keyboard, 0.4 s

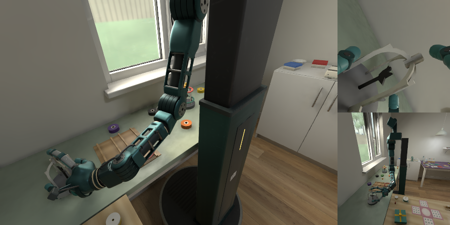R -392 396 330, -91 0 41, 36 -49 79, 109, tips 0 -63 152, 58 33 152, -52 30 153. Base. Camera 481, -4 53 84, 100 8 0

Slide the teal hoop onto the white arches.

> d13 r35 s6 x1 index -3 -2 0 middle 1 -1 -1
